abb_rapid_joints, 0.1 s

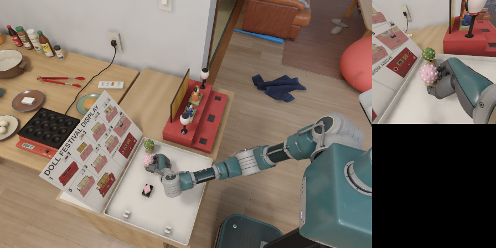R joints 27 3 -40 69 -37 -83 146, 641 -98 28, 71 0 -70, 0 -100 0, 17, tips 15 24 124, 15 68 125, 7 44 72, -10 40 64, -21 40 58. Torso joints 718. Base. Camera 379 319 1004, 15 -57 -81, -95 -31 5
MoveAbsJ [26.8,3.4,-40.3,69.3,-36.7,-82.9,146.4], vmax, fine, tool0;
g_MoveTo 16.9;
Set_thumb [15.4,24.1,123.9];
Set_index [15.4,68.1,125.2];
Set_middle [6.6,43.9,72.3];
Set_ring [-9.9,40.4,64.4];
Set_little [-21.1,39.6,57.6];
Set_torso [718.1];
Set_base [0.0,0.0,0.0];

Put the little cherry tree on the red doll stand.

MoveAbsJ [26.8,3.6,-40.2,70.2,-36.6,-83.5,145.8], vmax, fine, tool0;
g_MoveTo 1.9;
Set_thumb [16.4,40.9,120.2];
Set_index [17.2,51.6,121.2];
Set_middle [6.6,43.9,69.5];
Set_ring [-9.9,40.4,61.5];
Set_little [-21.0,39.5,56.2];
